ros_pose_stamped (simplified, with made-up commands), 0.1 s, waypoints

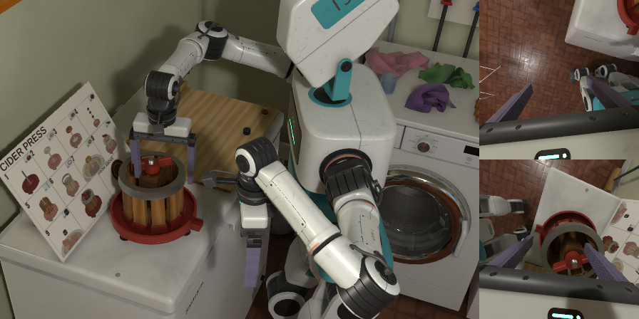R 458 16 206, 0 0 -100, 98 -18 0, 122. L 270 340 259, 0 0 -100, 0 -100 0, 128. Base. Camera 377 1271 1243, -6 -78 -62, -100 5 5
right_pose: {position: {x: 0.4579, y: 0.0155, z: 0.2057}, orientation: {x: -0.770, y: -0.638, z: 0.002, w: 0.000}}
right_gripper: {position: 0.1216}
left_pose: {position: {x: 0.2699, y: 0.3398, z: 0.2588}, orientation: {x: 1.000, y: 0.001, z: 0.001, w: 0.000}}
left_gripper: {position: 0.1280}
base: {forward: 0.0000, left: 0.0000, turn_left: 0.000}

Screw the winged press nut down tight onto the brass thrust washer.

right_pose: {position: {x: 0.4917, y: -0.0111, z: 0.2057}, orientation: {x: -0.764, y: -0.646, z: -0.002, w: -0.001}}
right_gripper: {position: 0.1217}
left_pose: {position: {x: 0.2700, y: 0.3401, z: 0.2589}, orientation: {x: 1.000, y: 0.001, z: 0.000, w: 0.001}}
